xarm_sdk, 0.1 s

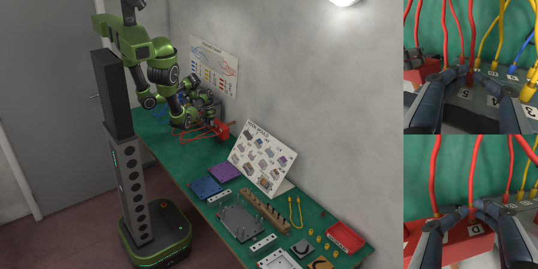R 492 29 949, 3 25 -97, -3 97 25, 6, tips 0 -11 142, 12 11 146, -12 13 146. L 495 199 995, 5 -25 -97, 0 97 -25, 6, tips 0 12 143, 12 -11 146, -12 -13 146. Base. Camera -520 -1490 2150, 44 69 -57, 84 -54 -1
right.set_servo_cartesian([492.2, 28.5, 949.2, 165.5, 2.2, -178.9])
right.set_gripper_position(43)
right.move_thumb(0.0, -11.3, 142.3)
right.move_index(11.5, 11.2, 145.8)
right.move_middle(-11.5, 13.3, 146.3)
left.set_servo_cartesian([495.4, 199.2, 994.5, -165.7, 3.0, -179.5])
left.set_gripper_position(43)
left.move_thumb(0.0, 11.5, 143.0)
left.move_index(11.5, -10.8, 146.3)
left.move_middle(-11.5, -13.2, 146.2)
base.move(0.0, 0.0, 0.0)

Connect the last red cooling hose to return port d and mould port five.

right.set_servo_cartesian([508.9, 29.2, 950.1, 165.3, 3.0, -179.1])
right.set_gripper_position(0)
right.move_thumb(0.0, 16.0, 125.4)
right.move_index(11.5, -14.2, 132.5)
right.move_middle(-11.5, -13.1, 132.9)
left.set_servo_cartesian([510.1, 198.8, 995.3, -165.6, 3.7, -179.5])
left.set_gripper_position(0)
left.move_thumb(0.0, -17.3, 124.9)
left.move_index(11.5, 16.3, 131.4)
left.move_middle(-11.5, 12.7, 133.1)
base.move(0.1, 0.0, 0.0)
